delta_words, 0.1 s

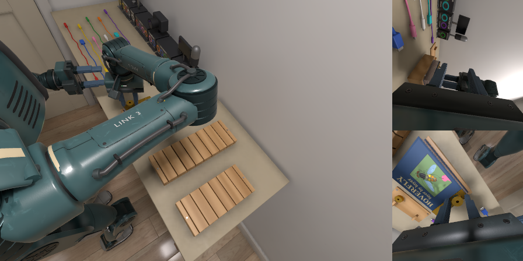R -159 569 448, 0 100 0, -99 0 -14, 33. L -265 530 521, 97 -2 25, -3 -100 4, 50. Base. Camera 665, 12 85 52, 99 -14 0

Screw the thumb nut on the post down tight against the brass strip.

R down 1 ccw 18 L tipaway 0 B500500500
